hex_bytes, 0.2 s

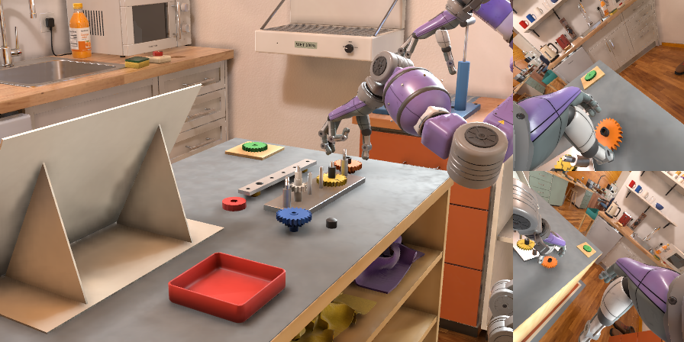R 402 274 1619, 0 100 0, -94 0 34, 96, tips 15 -12 123, 21 106 124, 4 106 125, -13 107 122. L 203 438 1491, 0 100 0, 83 0 -56, 72, tips 15 -3 125, 24 -90 125, 6 -90 125, -10 -40 65. Base. Camera 489, 0 31 95, 100 1 0

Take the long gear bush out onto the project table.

8008008008008008000008008008008008008008008008008008008007FF7FF7F780080080045C7FF7E180080182580080181E800800800800800800800
